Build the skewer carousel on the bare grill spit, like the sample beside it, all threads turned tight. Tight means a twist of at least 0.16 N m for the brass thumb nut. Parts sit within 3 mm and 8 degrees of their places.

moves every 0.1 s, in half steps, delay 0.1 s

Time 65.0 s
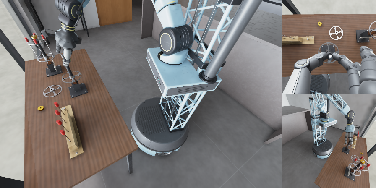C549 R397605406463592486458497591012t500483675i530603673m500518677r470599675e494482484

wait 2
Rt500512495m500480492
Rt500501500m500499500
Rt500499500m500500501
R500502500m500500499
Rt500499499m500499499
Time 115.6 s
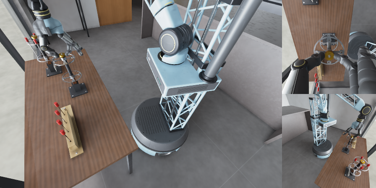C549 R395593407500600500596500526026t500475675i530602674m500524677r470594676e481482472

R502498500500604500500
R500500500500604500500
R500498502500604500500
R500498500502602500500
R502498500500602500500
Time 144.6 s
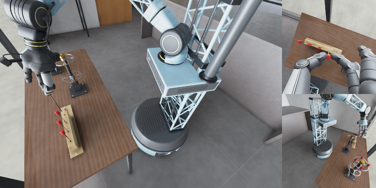C549 R403597345479595478427500569008t500482675i530598675m500513677r470594676e459498463

R465460538500524500500
R457450548500532500500
R449442559500538500500
R448438562500540500500
R447434566502542500500
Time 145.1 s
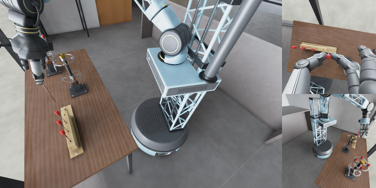C549 R393585357474595483447501585008t500482675i530598676m500513677r470594676e467491466

R450434569502542500500
R452434571502544500500
R455436574500544500500
R459436575500544500500
R465438578502546498500
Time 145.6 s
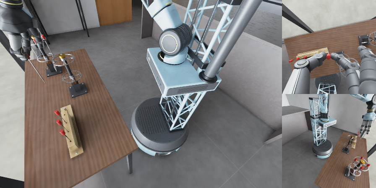C549 R380569375470595494483501598008t500482675i530598676m500513677r470594676e476482465

R472438582502546498500
R482440584502548500500
R501444592502546500500
R519452592500544500500
R544468583500538500500
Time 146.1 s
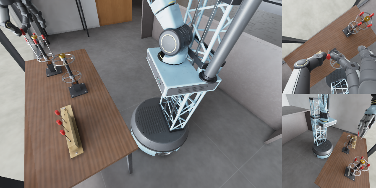C549 R376554397471596506523501597008t500482675i530598676m500513677r470594676e488474464

R564486575502530500500
R566506565502520498500
R553520556500512498500
R529528545500506498500
R510524531
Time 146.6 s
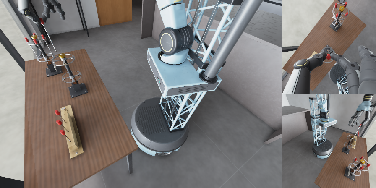C549 R390554414473596512543501590008t500482675i530598676m500513677r470594676e505467467

R501514515
hold
R500500500
hold
hold
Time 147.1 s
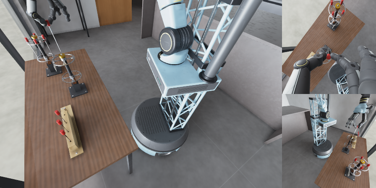C549 R390556417473596512543500590008t500482675i530598676m500513677r470594676e505467468

hold
hold
R503502497
R505506495
R505508495e504496493
R502510498
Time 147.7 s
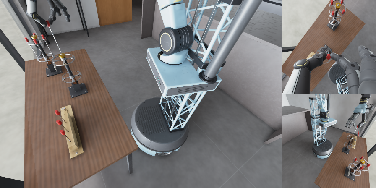C549 R391557416473596512543500590008t500482675i530598676m500513677r470594676e505467468

R500510500
R500510500
R500514500
R500516498
R500512500
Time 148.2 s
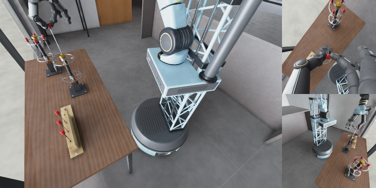C549 R391560416473596513543500590008t500482675i530598676m500513677r470594676e504467467

hold
hold
hold
hold
R500514500
R500532500
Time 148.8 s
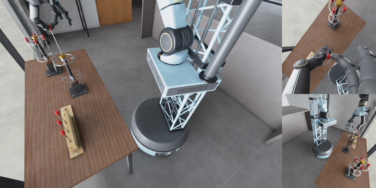C549 R391561416473596512543500590008t500482675i530598676m500513677r470594676e504467468

R500550500
R502560498
R502566498
R500566498
R500566500
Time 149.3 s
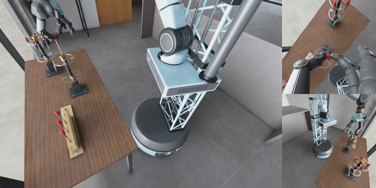C549 R391575416473596513543500590008t500482675i530598676m500513677r470594676e499470469

R502562500
R502550500
R500534498
R500518498
hold
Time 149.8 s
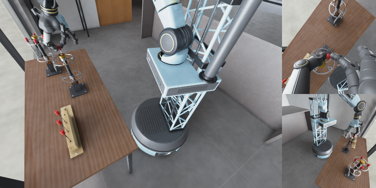C549 R391588416473596513543500590008t500482675i530598676m500513677r470594676e493473470

hold
hold
hold
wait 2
R502500500
R502504502
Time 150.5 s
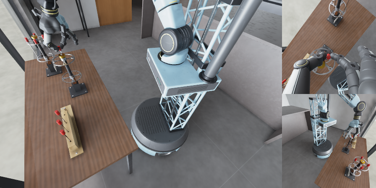C549 R391588416473596513543500590008t500482675i530598676m500513677r470594676e493474470

R502510502
R500516500
R500520500
R500518500
R500512500
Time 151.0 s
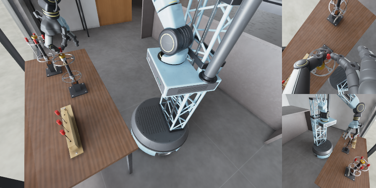C549 R391592416473596512543500590008t500482675i530598676m500513677r470594676e492475470

hold
hold
hold
R500506500
R498514500
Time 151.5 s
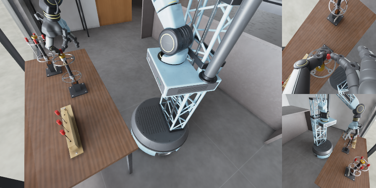C549 R391593416473596513543500590008t500482675i530598676m500513677r470594676e491475470

R496518499500500498500
R496514499
R496508499
hold
R500500500
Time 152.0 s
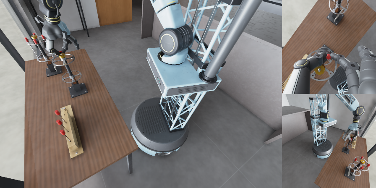C549 R390596416474596513543500590008t500482675i530598676m500513677r470594676e488477470

hold
hold
Rt500504499m500494498
R500498500t500501500m500499500
Rt500499500m500501500
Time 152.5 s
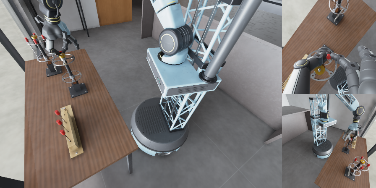C549 R390596416474596513543500590010t500481675i530598676m500514678r470594676e489476470

hold
Rt500499499m500500499
Rt500498500i500502499m500501500r500502499
Rt500494500i500505497m500506500r500506498
Rt500493500i500515491m500508500r500518491
Rt500496500i500519488m500506500r500520489
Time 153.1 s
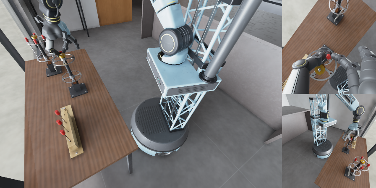C549 R390596416474596513543500590018t500477675i530601674m500518678r470598674e489476470

Ri500516489r500517489
R502490500t500499500i500512491m500502500r500513490
R504474499i500508493m500502500r500509492
R509456488500496500500r500506495
R512442472500490500500i500502498r500504497
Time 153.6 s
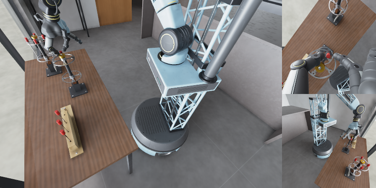C549 R391591416474596512542500591027t500474675i530621660m500524678r470623659e491475470

R518444447500480500500i500505496
R523456421500468500500
R525472401500458500500i500503497
R525482393500454500500
R527490393498454500500
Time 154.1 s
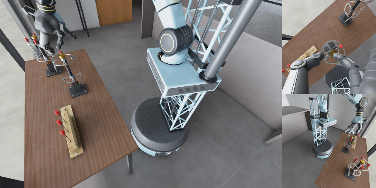C549 R396581396471596505515499599028t500474675i530625657m500524678r470624657e493473467

R527498393498456502500
R527504393498456502500
R525512393500454500500
R525522395498454500500
R524530399498456500500
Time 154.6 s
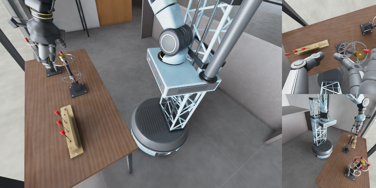C549 R403582371471596495479499598028t500474675i530625657m500524678r470624658e485476465

R525536401498458502500
R525544401498460502500
R524554405498460500500
R521562410498462500500
R516570426498470500500
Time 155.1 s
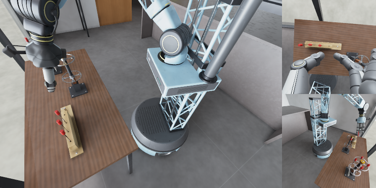C549 R409595344475595483443500582028t500474675i530625656m500524678r470624658e464489456

R510578443498478502500
R505572466498486502500
R499556484
R499532496
R500512500500500500500
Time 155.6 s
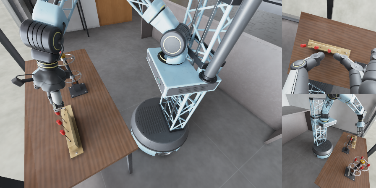C549 R410610335477595480434500575028t500474675i530625657m500524678r470624658e454497450

hold
hold
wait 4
R495512497
R491524494
R490538492
